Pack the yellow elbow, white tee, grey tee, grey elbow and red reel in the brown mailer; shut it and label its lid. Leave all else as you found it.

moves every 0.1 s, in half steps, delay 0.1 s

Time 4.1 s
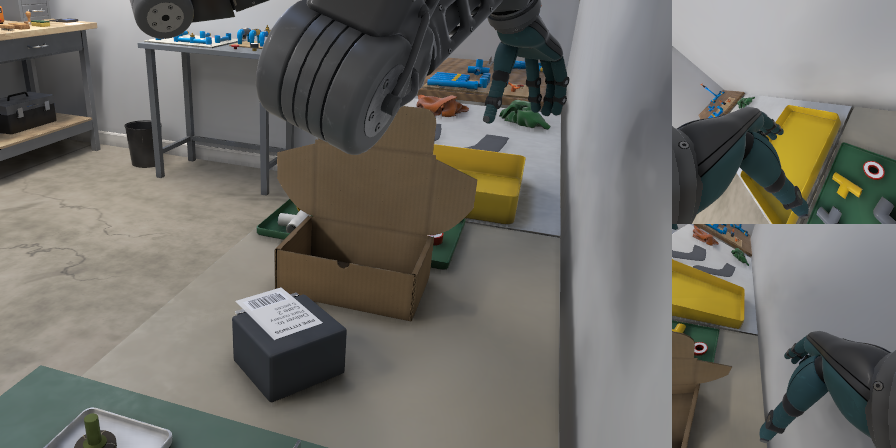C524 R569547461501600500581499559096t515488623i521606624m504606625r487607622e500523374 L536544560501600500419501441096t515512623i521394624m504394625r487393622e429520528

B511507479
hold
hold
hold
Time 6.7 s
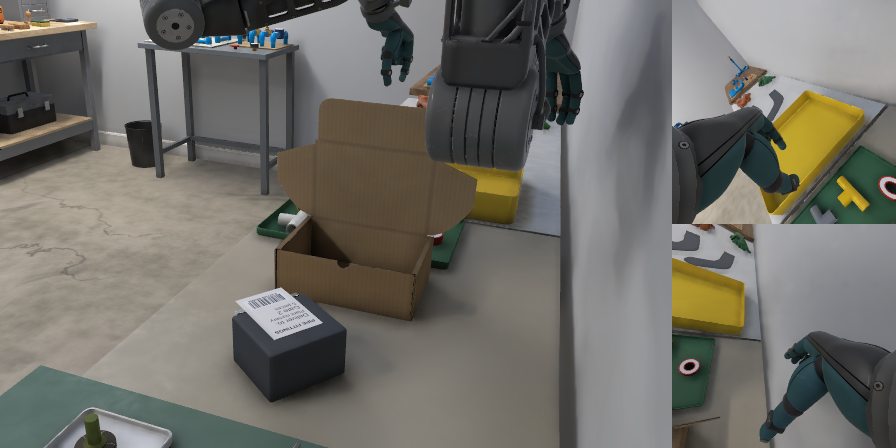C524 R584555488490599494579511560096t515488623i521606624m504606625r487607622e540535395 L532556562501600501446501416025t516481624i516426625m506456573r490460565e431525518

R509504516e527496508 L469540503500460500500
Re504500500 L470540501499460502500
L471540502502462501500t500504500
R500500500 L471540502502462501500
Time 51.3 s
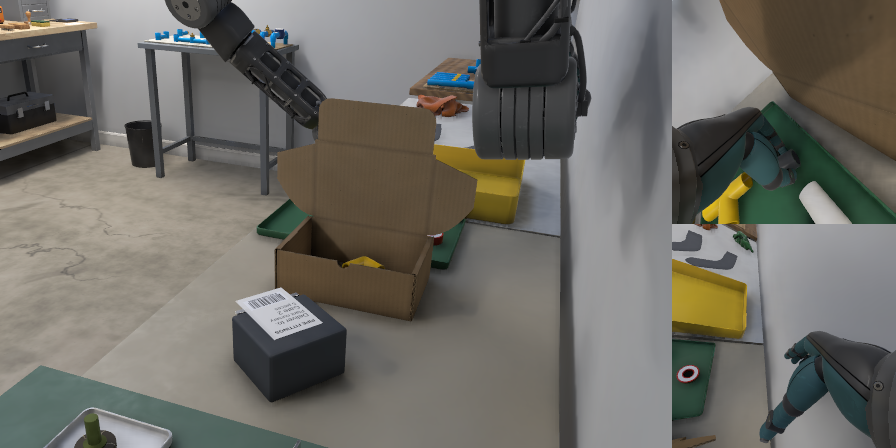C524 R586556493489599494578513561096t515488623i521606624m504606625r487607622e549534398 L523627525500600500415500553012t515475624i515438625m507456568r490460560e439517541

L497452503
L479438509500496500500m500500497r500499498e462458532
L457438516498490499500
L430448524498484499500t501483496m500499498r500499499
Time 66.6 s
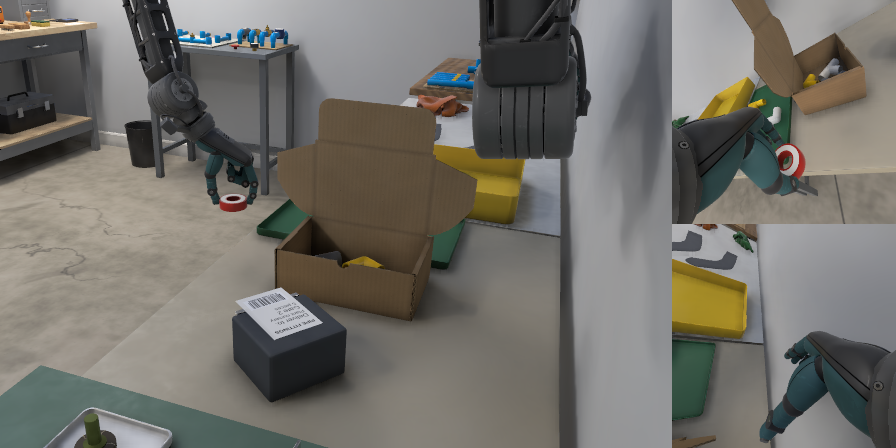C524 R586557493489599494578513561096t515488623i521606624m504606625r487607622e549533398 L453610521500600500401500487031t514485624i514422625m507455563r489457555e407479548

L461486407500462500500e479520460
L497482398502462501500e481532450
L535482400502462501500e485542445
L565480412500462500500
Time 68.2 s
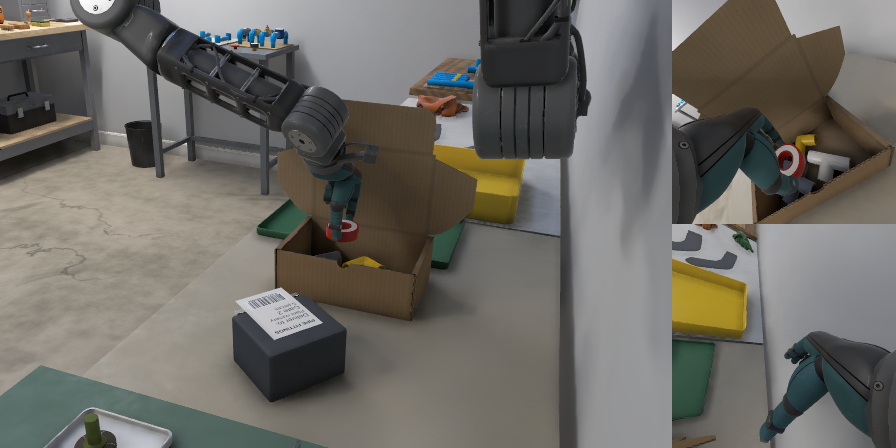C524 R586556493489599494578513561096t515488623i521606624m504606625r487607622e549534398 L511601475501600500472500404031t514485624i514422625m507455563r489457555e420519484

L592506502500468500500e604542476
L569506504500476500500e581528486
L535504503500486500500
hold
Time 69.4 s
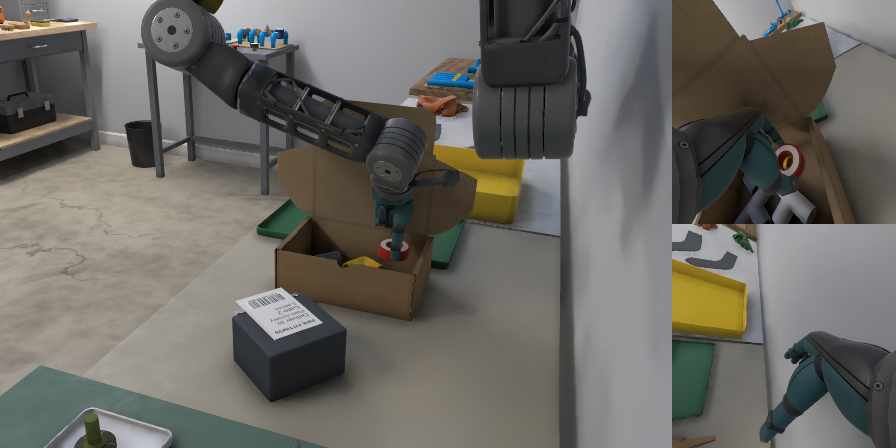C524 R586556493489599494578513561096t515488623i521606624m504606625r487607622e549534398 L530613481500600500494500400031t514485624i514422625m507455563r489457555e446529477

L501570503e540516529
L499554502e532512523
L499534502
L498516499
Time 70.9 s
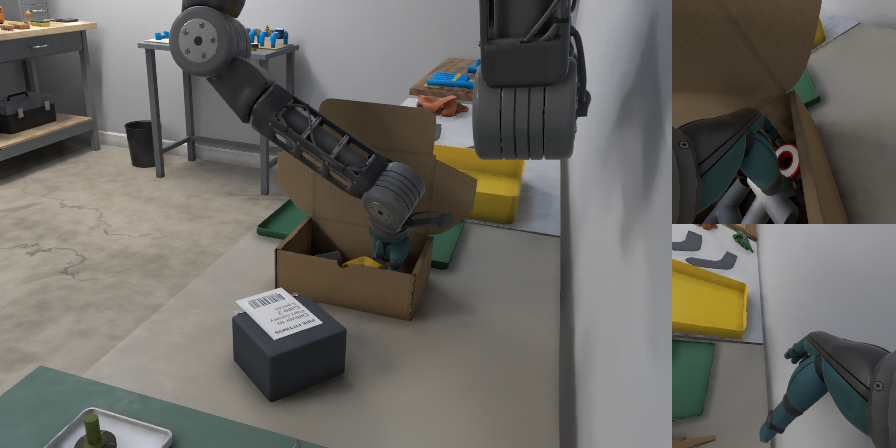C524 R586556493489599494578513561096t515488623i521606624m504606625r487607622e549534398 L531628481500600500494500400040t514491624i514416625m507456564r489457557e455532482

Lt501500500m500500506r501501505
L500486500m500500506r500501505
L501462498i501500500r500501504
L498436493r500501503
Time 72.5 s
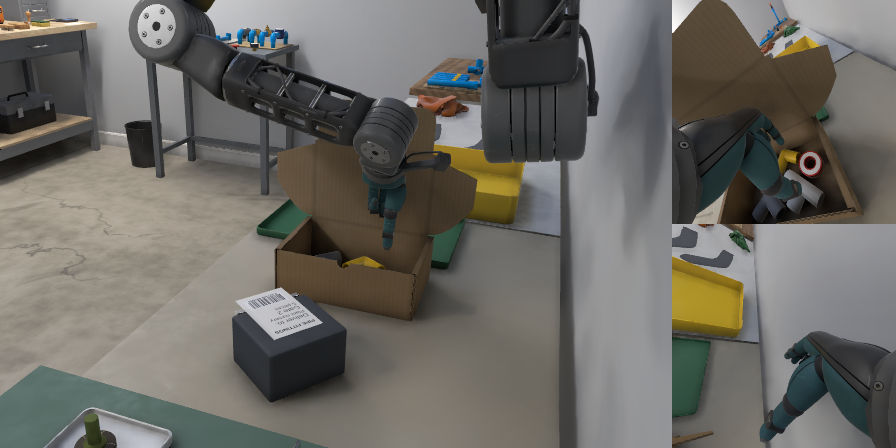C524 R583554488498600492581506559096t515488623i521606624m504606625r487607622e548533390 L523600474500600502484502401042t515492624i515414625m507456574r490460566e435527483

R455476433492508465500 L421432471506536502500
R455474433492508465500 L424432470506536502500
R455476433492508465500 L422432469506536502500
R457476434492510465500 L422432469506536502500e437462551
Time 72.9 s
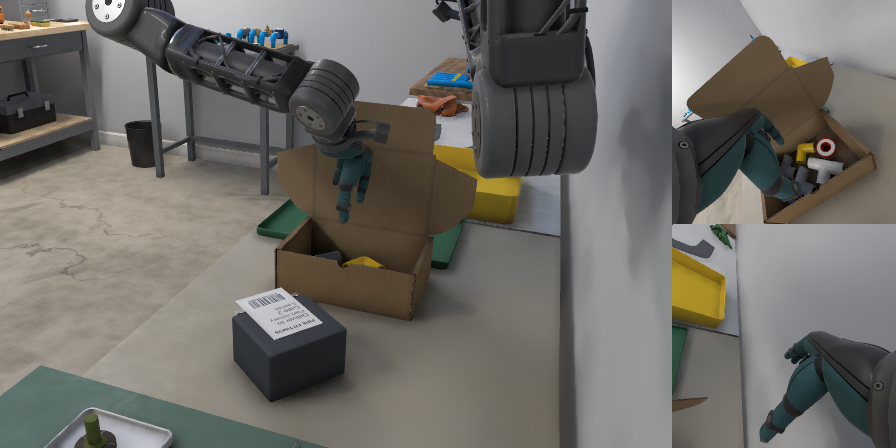C524 R576550475520597488583490555096t515488623i521606624m504606625r487607622e545533380 L509588469499600505463505407042t515492624i515414625m507456574r490460566e422521489

R457476434494510465500 L421432471506536502500
R458478436494508465500e478486453 L423434472506536502500
R465482446495506470500e462486459 L422434469506536502500
R473486459494506478500e455488467 L422432469506536500500
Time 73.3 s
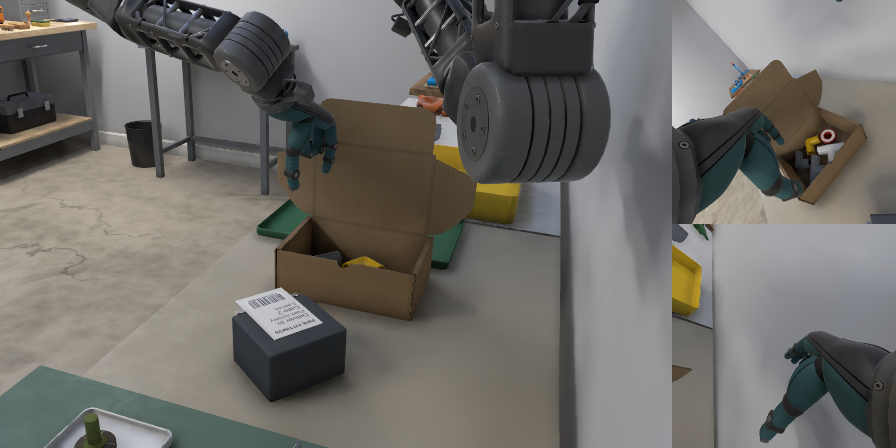C524 R566544459545587481581469550096t515488623i521606624m504606625r487607622e538529367 L490571462500599510437508423042t515492624i515414625m507456574r490460566e407510502

R486492480496504488500e468492483 L423432472508536501500
R496498494e487498495 L423434472507536503500
L424434470506536502500
L422432469506536502500
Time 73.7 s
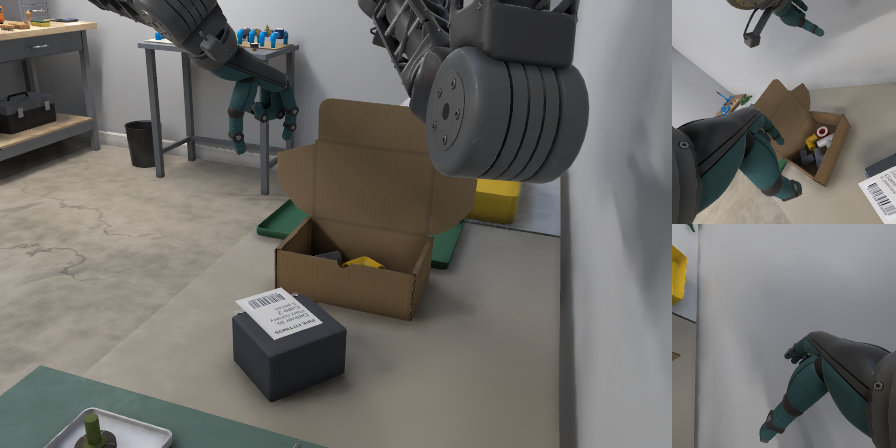C524 R564542455551583478579464549096t515488623i521606624m504606625r487607622e534528365 L476559457502599515420510440042t515492624i515414625m507456574r490460566e401502509

L422432469506536502500
L425436473506534502500
L436446477504528501500
L452460481504522501500
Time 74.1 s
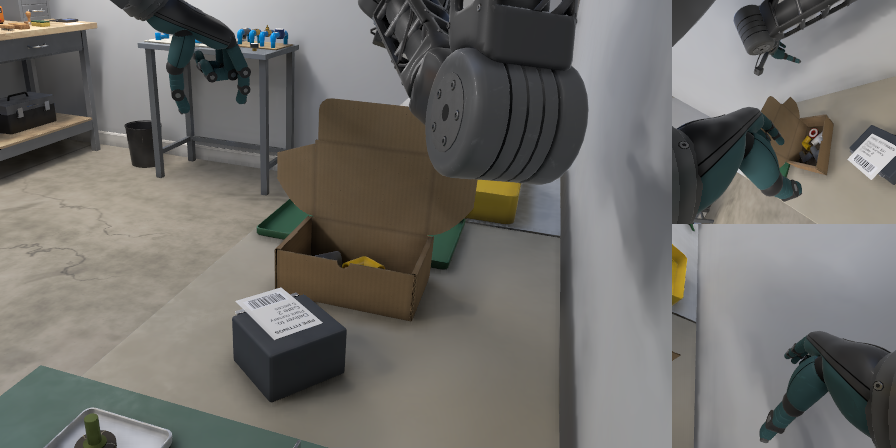C524 R564542455551583478580464549096t515488623i521606624m504606625r487607622e534528365 L459544451504598518408511463042t515492624i515414625m507456574r490460566e396491517

L474478490502512501500
hold
hold
hold
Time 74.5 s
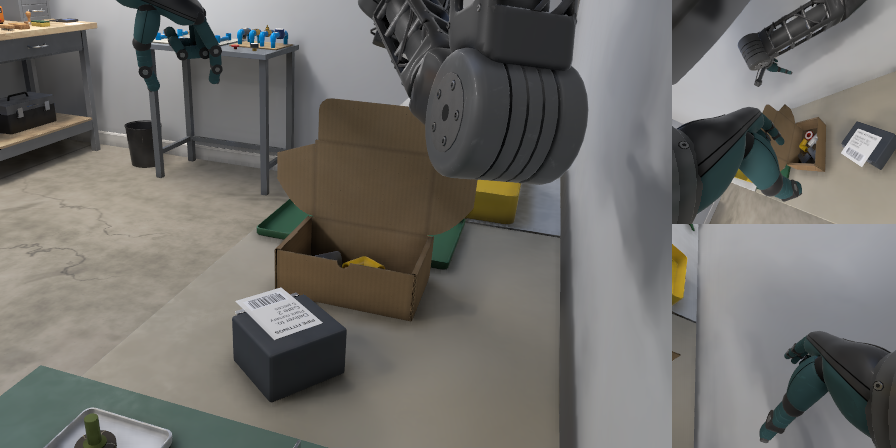C524 R564542455551583478580464549096t515488623i521606624m504606625r487607622e534528365 L453539449506598519404511473042t515492624i515414625m507456574r490460566e395488519

hold
hold
L503502499
hold
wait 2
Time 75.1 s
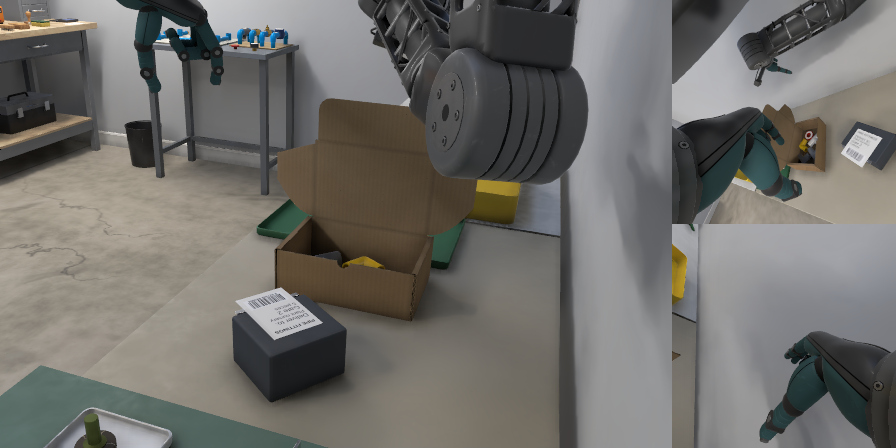C524 R564542455551583478580464549096t515488623i521606624m504606625r487607622e534528365 L453539448506598519404511473042t515492624i515414625m507456574r490460566e395488519

B500500498
B500500493
B501501485
B501501476
B502502467
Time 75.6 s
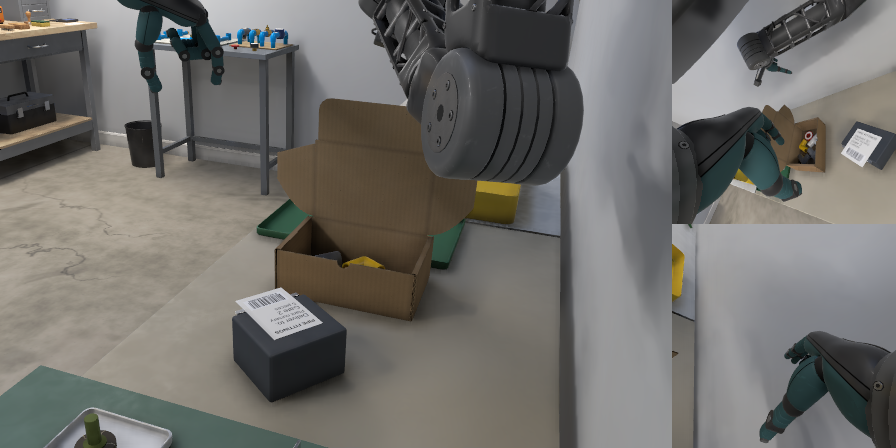C524 R564542454551583477581464547096t515488623i521606624m504606625r487607622e532528365 L453539449506598518404510475042t515492624i515414625m507456574r490460566e396488521

B502502459
B503502452
B504503445
B504504439
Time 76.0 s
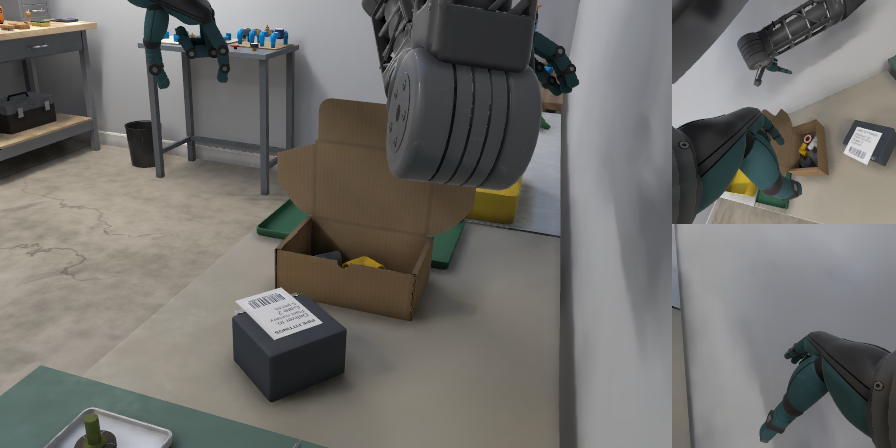C524 R566542447548583471585464537096t515488623i521606624m504606625r487607622e524528362 L455539455508598518401510486042t515492624i515414625m507456574r490460566e407488533

B504504433
B504505428
B504505424
B504506421
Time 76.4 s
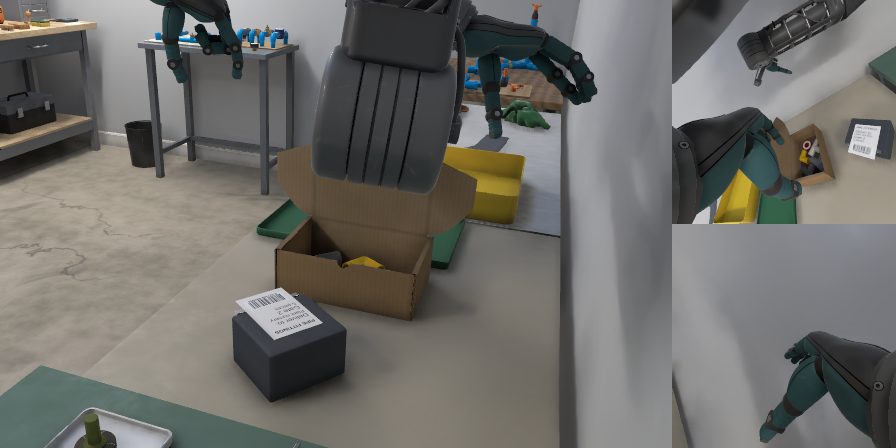C524 R566542435541583463591464520096t515488623i521606624m504606625r487607622e508528360 L459539465511598516401511506042t515492624i515414625m507456574r490460566e426488550

B503506418
B503507417
B504507416
B503507416
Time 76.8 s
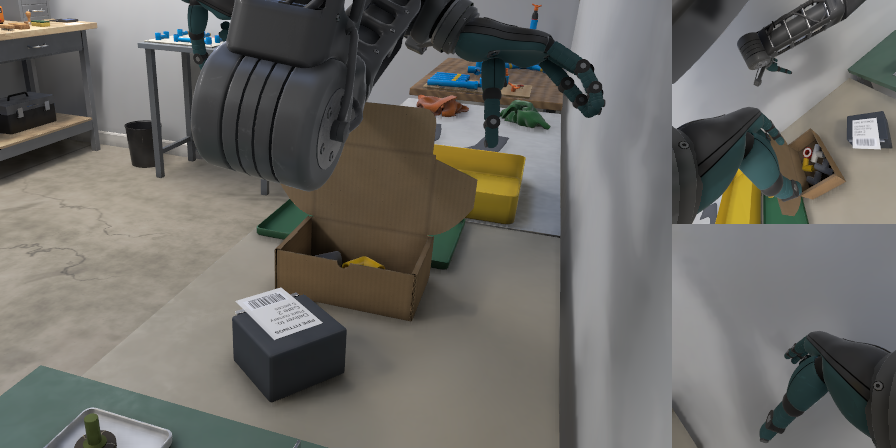C524 R561542419530583453593464495096t515488623i521606624m504606625r487607622e483528363 L466539477515598512406510532042t515492624i515414625m507456574r490460566e462488570

B502507417
B502507419
B501507421
B500507425
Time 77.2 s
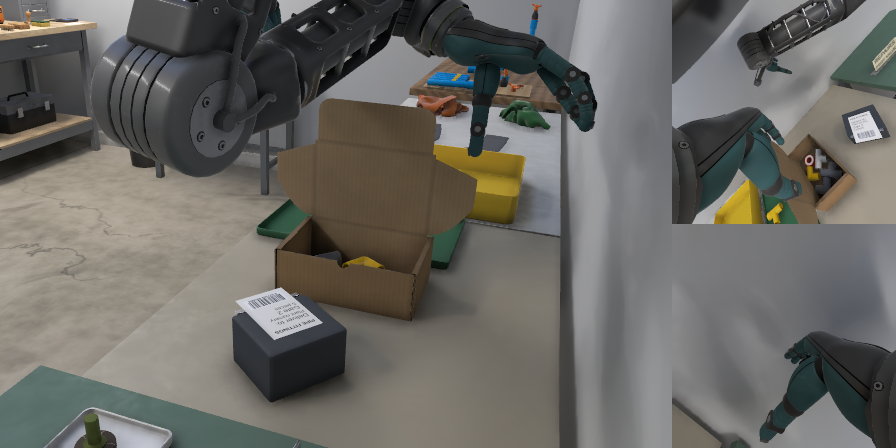C524 R554542408519583448590464475096t515488623i521606624m504606625r487607622e468528369 L474539485517598509415510552042t515492624i515414625m507456574r490460566e486488576

B500506430
B500506435
B500505440
B500504447
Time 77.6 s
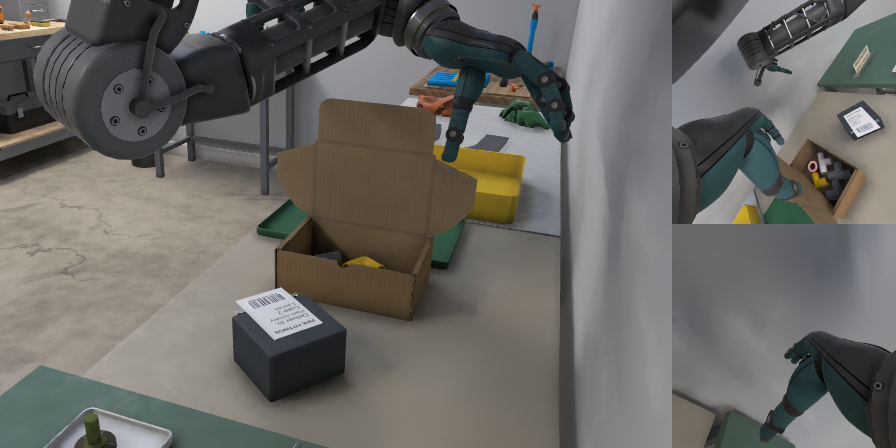C524 R545542400507583445582464456096t515488623i521606624m504606625r487607622e452528380 L482539492519598505428510569042t515492624i515414625m507456574r490460566e513488578

B500504454
B499503462
B499502469
B500502477
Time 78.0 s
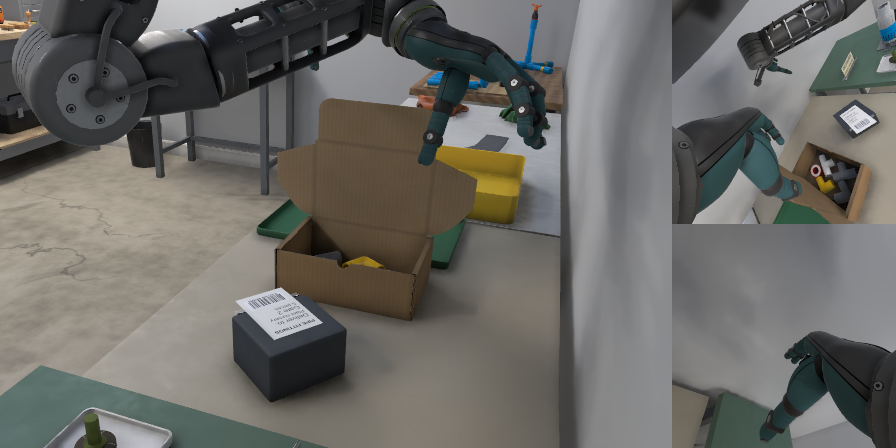C524 R537542395500583445575464445096t515488623i521606624m504606625r487607622e442528388 L488539495519598502438511578042t515492624i515414625m507456574r490460566e531488576

B500501486
hold
hold
hold
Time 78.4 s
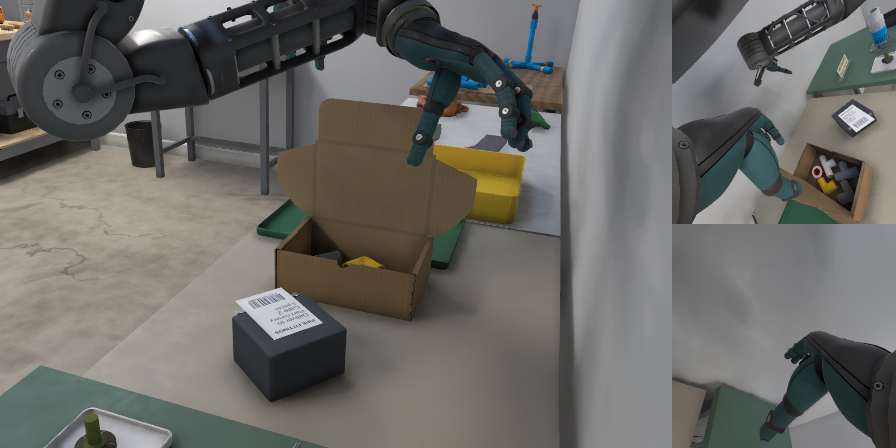C524 R534542394497583445573464442096t515488623i521606624m504606625r487607622e439528391 L490539496519598501442510581042t515492624i515414625m507456574r490460566e536488575

hold
hold
hold
hold
Lt500502501i501497501m499500505
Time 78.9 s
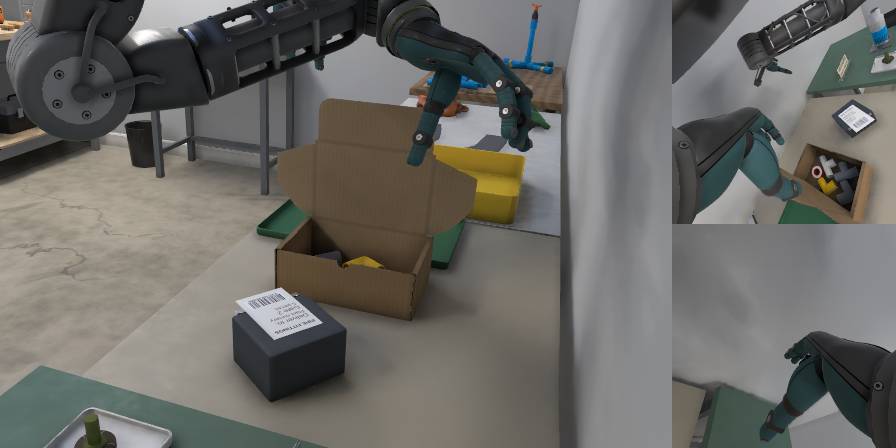C524 R534542394497583445573464442096t515488623i521606624m504606625r487607622e439528391 L490539496519598501442511581042t515492624i515414625m507456574r490460566e536488575

Lt500508501i503490501m499495523
Lt500515500i506484500m498473543
Lt500517498i506485498m498448543
Li505491498m500451525
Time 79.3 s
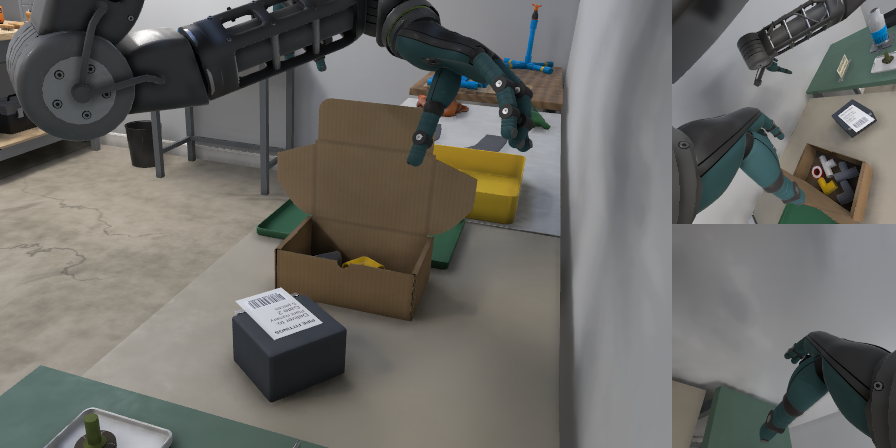C524 R534542394497583445573464442096t515488623i521606624m504606625r487607622e439528391 L490539496519598501442510581068t515504625i520400626m503442610r490460566e536488575

Lm503466506
Lm502483500
hold
hold
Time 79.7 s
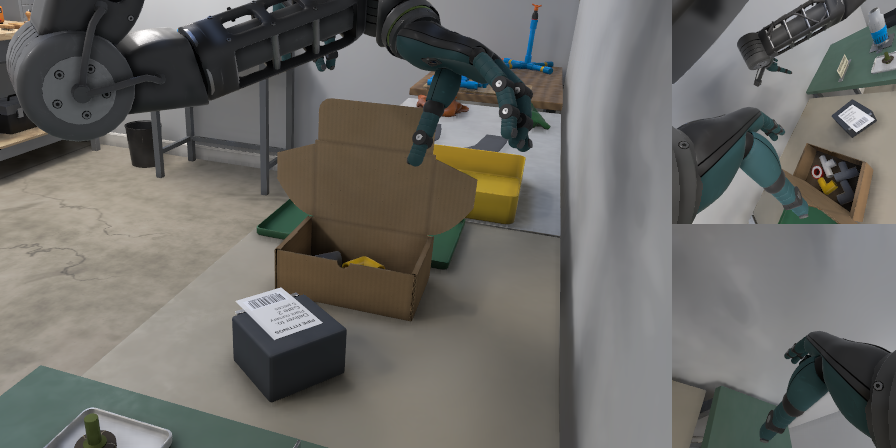C524 R534542394497583445573464442096t515488623i521606624m504606625r487607622e439528391 L490539496519598501442510581096t515512623i523396625m506394625r490460566e536488575

Rr500499500
Ri501500500m501500500r500480501
Ri502500500m502500500r501448487
Ri502500500r502438457
Rr502460447
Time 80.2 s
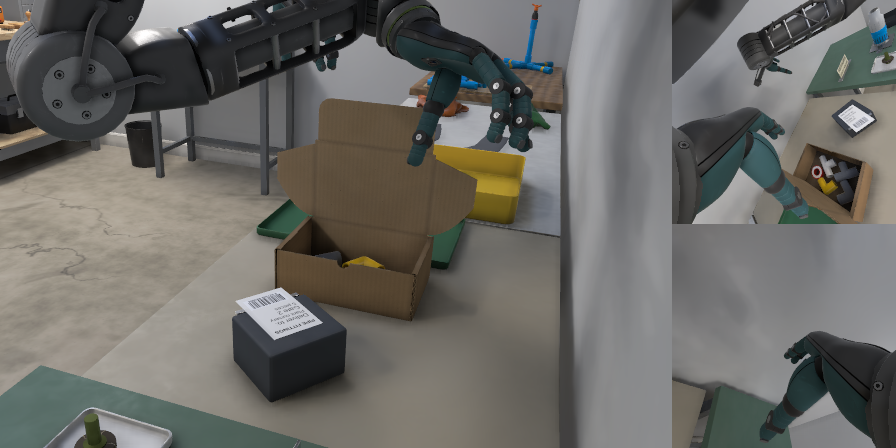C524 R534542394497583445573464442096t515488623i522605624m505606625r488580621e439528391 L490539496519598501442510581096t515512623i523396625m506394625r490460566e536488575

hold
Rr501499488
Rr500500495
R502502501500498500500t500505501i500493501m500494500r500500497 Lt500490501i500506500m500506500
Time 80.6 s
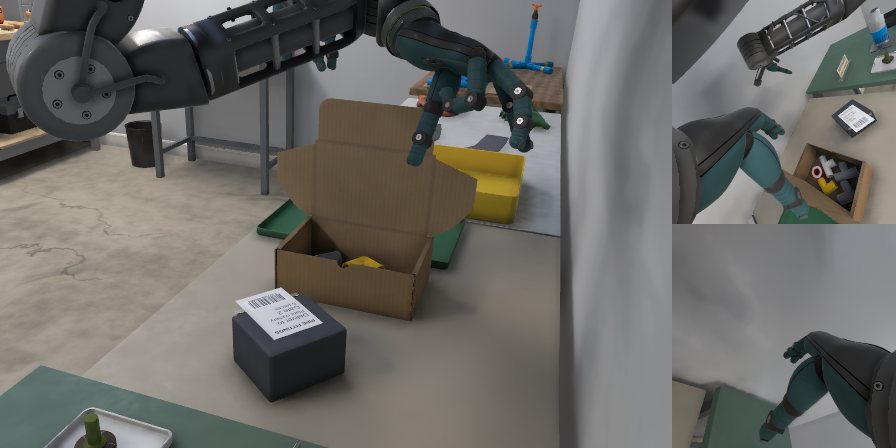C524 R534542394497583445573464442096t515488623i523606624m506606625r490540569e439528391 L490539496519598501442510581096t515512623i523396625m506394625r490460566e536488575

R507506514503490503500t500512501i500485501m500488500 L499504502500502500500t500484501i500512500m500512500
R513514528506482505500t500513501i501486501m500488500 L496508505500504500500t500486501i500512500m500512500e511510496
R520520541508474507500t500513500i501489500m500488500 L495512509502506501500t500488500i500512500m500512500e517516493
R526524549509468508500t500512500i500489500m500488500 L494514510502508501500t500487500i500513500m500512500e518514495
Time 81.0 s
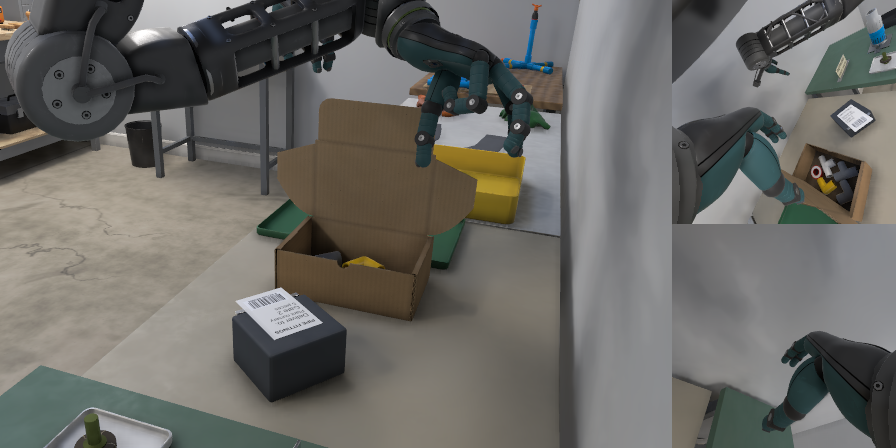C524 R536544397499584446577467446080t515499624i523592626m506596625r490540566e440528391 L489540496519598501443510582077t515498624i523407625m506405625r490460566e537489574

R528524554509466511500t500513500i500489500m500488500 L492518512502510501500t500487500i500512500m500512500
R528524556509464511500t500513500i500489500m500488500 L491520513500512503500t500489500i500512500m500512500
R528522556508464509500t500510500i500495500m501489500 L491522513500512503500t500498500i500505500m500510500
R526522555508464509500t500502500i500495500m501495500 L491524513500512503500t500498500i500504500m500505500
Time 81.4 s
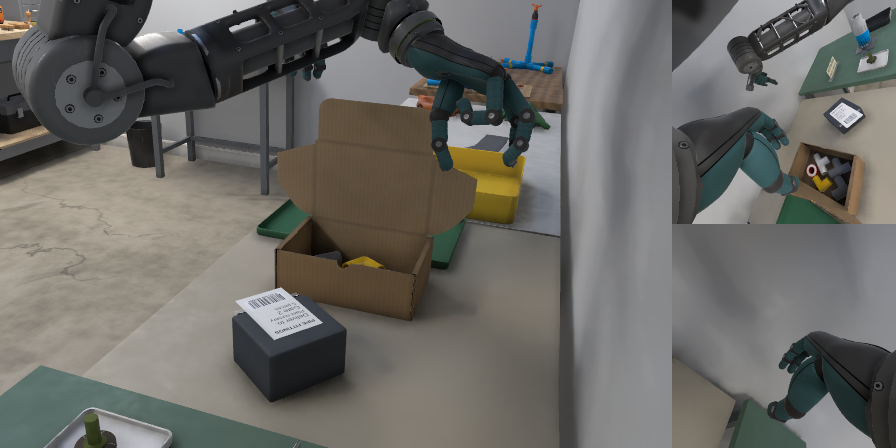C524 R542549408505587452590475465050t515514624i524578626m506581625r490540566e442529390 L488543499518598500449509586047t515483625i523422625m506420625r490460566e541490574

R526520555508466509500t500502500m500497500 L490526515500512503500t500501500i501500500m501500500
R528520556508466509500t500502500m500498500e528508493 L490526515500512503500t500495499i500503499m500501499r500500499
R528520559508464509500t501512498i499494499m500493498r500500498 L491526516500512503500t500497500i500501500m500502500r500500501
R527518561508464509500t500504499i500498499m500498499r500500499 L492528515502514504500t500495499i500502500m500503500r500500499
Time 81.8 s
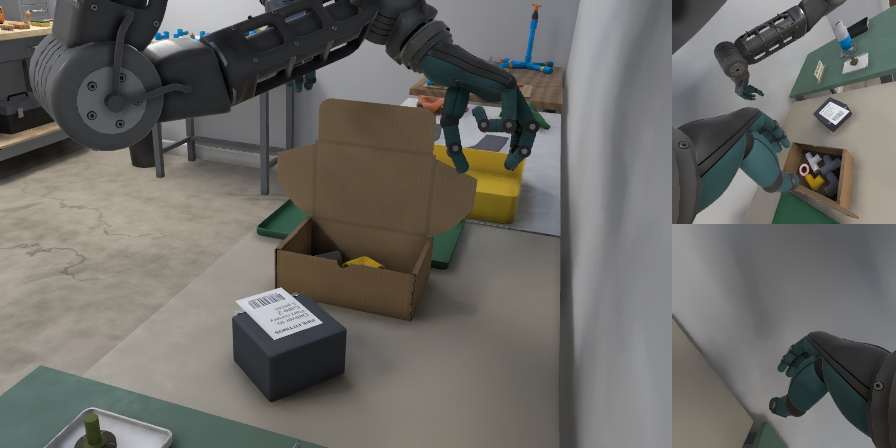C524 R549554422511591459598484492038t515520624i524573626m506573625r490540566e448531390 L485549502516599499458508590039t515480624i524427625m506425625r490460565e545490573

R525518562508464509500t500498500i500501500m500501500 L494528516502514504500t500501500i500499500m500499500r500500501
R525518562508464509500r500500501 L494528516502512504500t500501500i500500501m500500501
R522520562508464509500m500502501 L492528515502512504500m500500501
R520518565508466509500 L494530516502512504500m500501500
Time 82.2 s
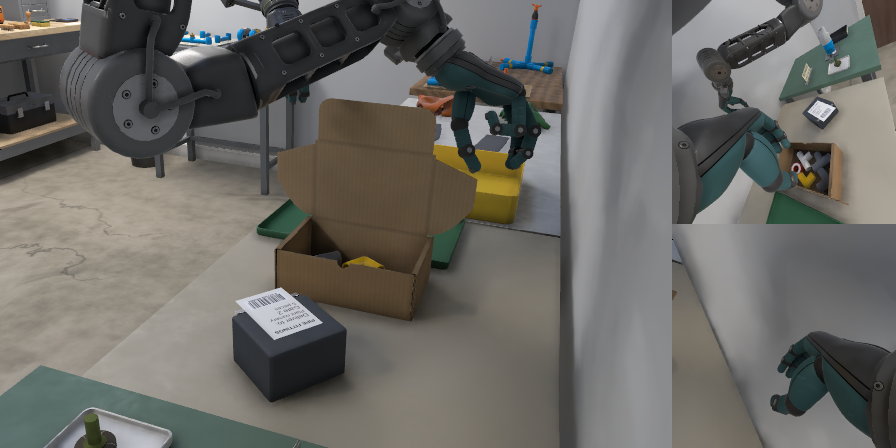C524 R554558435514593467598491518037t515521624i524573625m507573625r490540566e455533391 L484556505513599498466506594038t515479624i524426626m506426626r490460566e548490573

R518518567509466511500 L497530516500512506500i500500499
R517520568508464512500e547506504 L497530516500512506500
R514522569508464509500e548504503 L497532513500512506500
R510522570509466511500 L497532513502512507500
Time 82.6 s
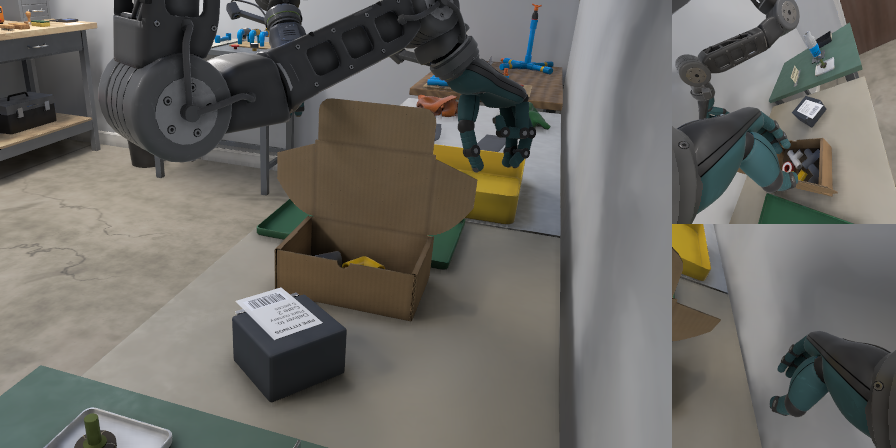C524 R558562448514596475592497539038t515520624i524573625m506573625r490540566e462534392 L483561508510599498474505596038t515480624i524427625m506427625r490460566e551490573

R508524573511466512500 L499534513502510507500
R506524575511466512500 L502534513503510505500
R502526574511466512500 L501532511503510505500
R498528575512468513500 L501528508502510507500
